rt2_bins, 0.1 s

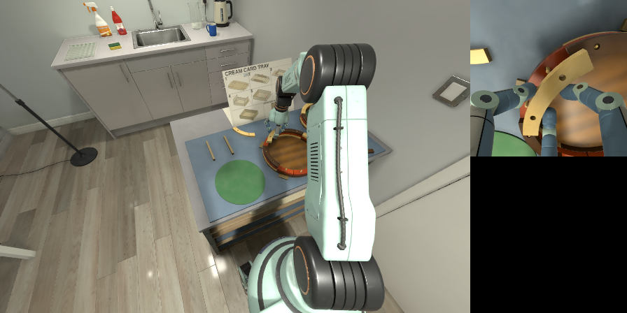R 527 -230 87, 0 0 -100, -86 -51 0, 30, tips 0 -25 147, 20 13 146, -18 12 146. Base. Head -22 53. Camera 38 182 696, 56 -23 -80, -37 -93 0

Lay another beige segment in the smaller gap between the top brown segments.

0 129 131 126 129 128 129 227 128 128 128 128 128 128 128 128 128 128 128 128 128 128
